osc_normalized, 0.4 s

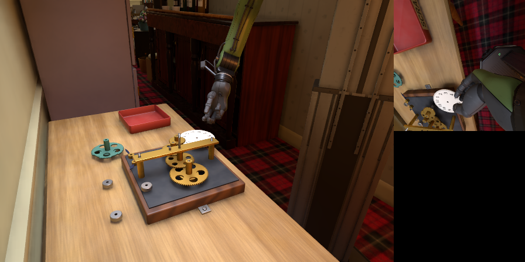R 116 -426 93, 98 8 -17, -17 -1 -99, 13, tips 15 33 124, 23 61 126, 6 61 125, -10 40 66. Base. Camera 850 -107 430, -81 -39 -44, -44 90 1

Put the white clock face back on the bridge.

[0.058, 0.058, -0.228, -0.003, 0.001, -0.165, 0.73, 0.000, 0.000, 0.000, 0.000, 0.000, 0.000, 0.000, 0.000, 0.000, 0.000, 0.000, 0.000, 0.000, 0.000, 0.000]
